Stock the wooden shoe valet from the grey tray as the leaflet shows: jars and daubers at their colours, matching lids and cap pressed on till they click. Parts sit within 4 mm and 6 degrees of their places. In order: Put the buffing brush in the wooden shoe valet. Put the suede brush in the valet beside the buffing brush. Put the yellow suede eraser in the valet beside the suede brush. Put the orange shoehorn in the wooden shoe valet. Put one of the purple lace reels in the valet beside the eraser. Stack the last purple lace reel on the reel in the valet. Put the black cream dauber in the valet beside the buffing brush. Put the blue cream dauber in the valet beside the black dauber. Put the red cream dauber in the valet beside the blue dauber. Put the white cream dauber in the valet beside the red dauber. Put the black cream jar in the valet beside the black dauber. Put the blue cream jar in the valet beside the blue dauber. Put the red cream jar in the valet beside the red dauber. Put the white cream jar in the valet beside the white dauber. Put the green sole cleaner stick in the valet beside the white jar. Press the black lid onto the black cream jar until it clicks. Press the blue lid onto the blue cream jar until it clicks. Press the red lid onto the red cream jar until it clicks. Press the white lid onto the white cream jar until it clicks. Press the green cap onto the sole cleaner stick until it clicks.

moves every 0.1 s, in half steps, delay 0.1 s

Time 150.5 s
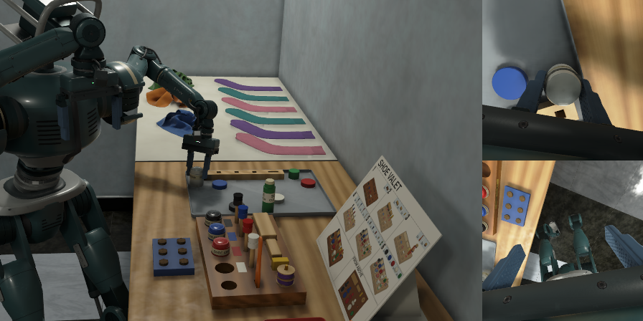C523 R428621558500600500425500434110e363596531 L478709702491597476408501538045e425630757

L506456471500494500500
L509450444500488500500
L514454421500482500500
L518460405500478500500e576514492
L517464401500478500500e590518484
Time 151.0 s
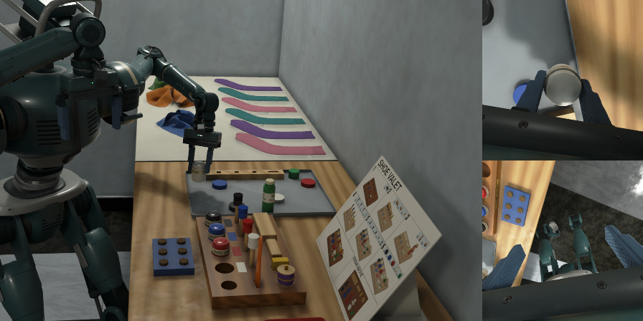C523 R428621558500600500425500434110e363596532 L480699688494597476404501528045e432629757

L517468401498478501500e597514477
L519472400497478500500e603510465
L519474400499476498500e610510450
L517474398500476500500e611510442
L519476400500476500500
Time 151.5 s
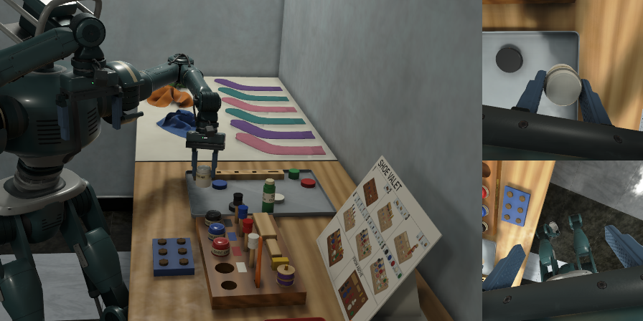C523 R428621558500600500425500434110e363595531 L485691662499597475400501508045e459633749

L520478399500476500500
L519478397499476498500
L517478398497476500500
L519478400497476500500
L519480400500476500500
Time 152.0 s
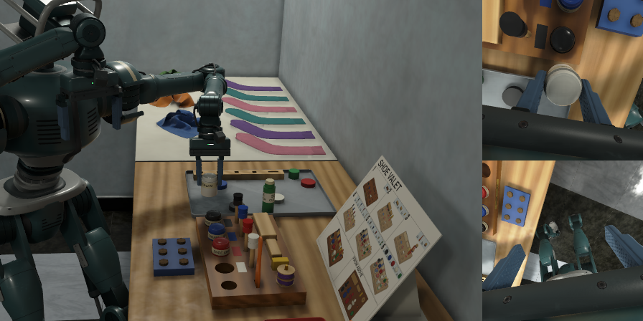C523 R428621558500600500425500434110e363595531 L490685634504597474401501486045e485634727

L517482398500476500500e556492393
L517484398500478500500e540488392
L519488397499478498500
L519492397499476498500
L519494397499476498500
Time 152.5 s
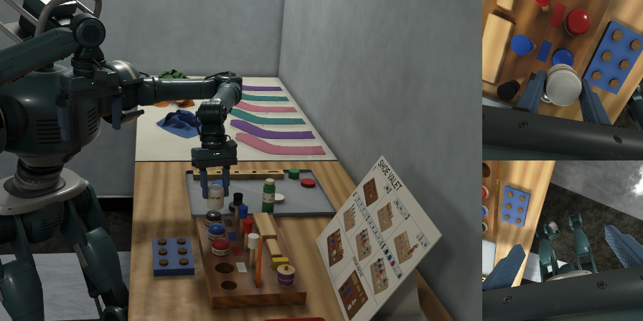C523 R428621558500600500425500434110e363595531 L495681607509597476406500465045e499633698

L519498400499476498500
L519504400497476500500
L519514400498478501500
L519530404500478500500
L518546413499480498500e482512414
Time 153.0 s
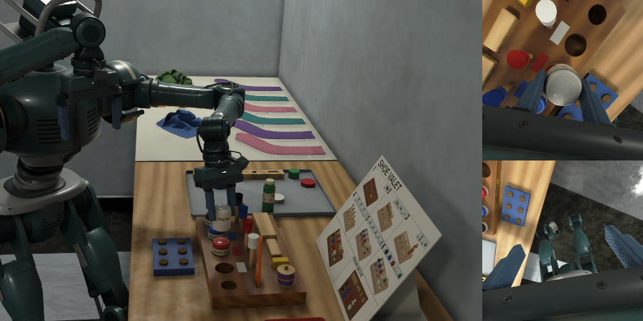C523 R428621558500600500425500434110e363595531 L499682580513597478416500446045e500633670

L515560435499484498500
L511568460499490498500
L506562481
L504548495
L503526500
